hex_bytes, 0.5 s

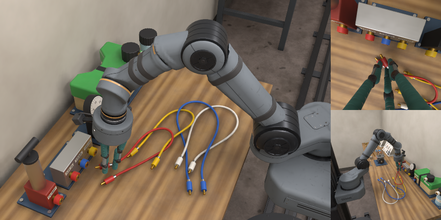R -149 940 711, -14 99 -2, -55 -6 83, 20. Base. Camera 989, 1 71 70, 100 -1 0

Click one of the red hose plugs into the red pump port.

A505FF7227639A3BE3E87800800800
